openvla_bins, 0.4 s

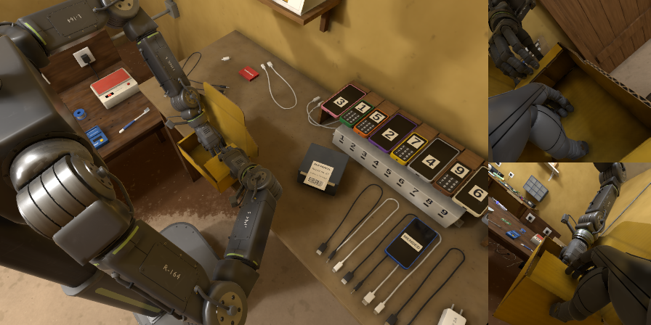R -49 13 883, -22 17 96, -52 -85 4, 47, tips 13 9 105, 18 68 106, 3 70 105, -11 70 102, -24 71 92. L -108 -29 987, 9 54 84, -64 -61 46, 46, tips 12 -10 105, 18 -69 106, 3 -69 105, -11 -69 102, -23 -71 92. Base. Camera 1668, -9 -54 -84

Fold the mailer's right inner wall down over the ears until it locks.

126 130 134 85 154 102 143 128 128 128 128 129 128 129 127 129 128 128 128 128 128 128 128 128 128 128 128 128 137 128 128 128 128 128 128 128 128 128 128 128 128 128 128 128 128 128 128
